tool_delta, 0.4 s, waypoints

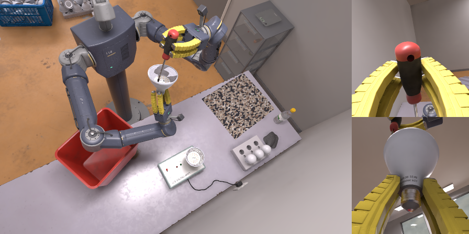R 31 783 457, -21 -88 42, 42 31 85, 31. L 43 521 465, -75 -24 -61, -65 8 76, 28. Camera 1473, 12 91 39, 99 -13 0

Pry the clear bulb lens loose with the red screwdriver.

R500500502500500500491 L499500500510501499472
